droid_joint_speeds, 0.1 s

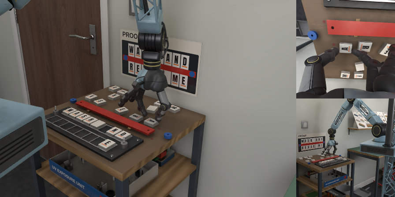R joints 23 47 15 106 -24 30 -65, 692 -134 46, 0 -1 -100, 29 96 -1, 40, tips 0 -33 176, 30 124 157, 0 30 178, -30 125 157. Torso joints 553. Base. Camera -215 -483 524, 85 34 -40, 38 -92 2

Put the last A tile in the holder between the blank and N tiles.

[-0.01, 0.04, -0.01, -0.02, -0.01, -0.02, 0.01, 0.80, 0.000, 0.010, 0.000, 0.000, 0.000, 0.000, 0.000, 0.000, 0.000, 0.000, 0.000, 0.000, 0.000, 0.000, 0.000, 0.00]
